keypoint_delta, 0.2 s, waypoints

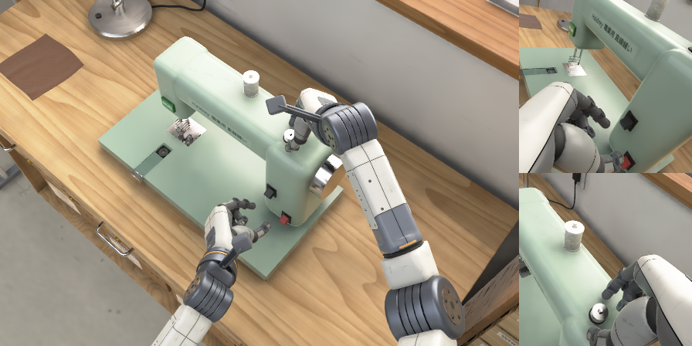R 59 815 546, -34 94 4, 14 1 99, 22, tips 15 21 124, 15 73 125, 6 44 73, -10 41 63, -21 38 57. L -3 941 447, 66 57 49, 59 0 -81, 18, tips 15 -24 124, 15 -70 126, 6 -43 75, -10 -40 66, -21 -39 59. Camera 1101, 0 87 50, 100 0 0

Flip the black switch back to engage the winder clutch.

R512489497501501505500500497t500500500i500500500m500500501r500500502l500500501 L499512501506490505506490505t500500500i499500499m501500499r500500500l500500500
